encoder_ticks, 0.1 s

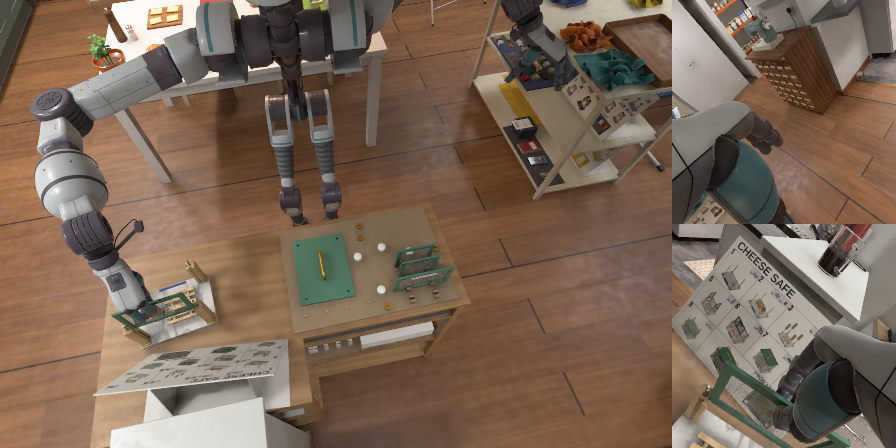R joints 101 69 -80 96 79 -56 11, 769 -436 243, -2 -2 -100, 96 30 -3, 1, tips 21 47 153, 29 70 153, 6 68 152. L joints 89 136 -64 128 74 -72 69, 267 739 409, 0 1 -100, -38 -92 -1, 119, tips 22 14 152, 30 -130 154, 6 -130 154. Torso joints 490. Base. Camera 1173 57 1210, -52 3 -86, 12 99 -4
3198,2836,1141,3136,2948,1413,2169,1,21,47,153,29,70,153,6,68,152,3056,3595,1325,3502,2891,1227,2834,119,22,14,152,30,-130,154,6,-130,154,490,0,0,2048

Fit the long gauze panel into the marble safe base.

3190,2840,1148,3121,2982,1424,2147,0,22,57,150,29,64,151,6,65,150,3056,3595,1325,3502,2891,1227,2834,119,22,14,152,30,-130,154,6,-130,154,490,0,0,2048
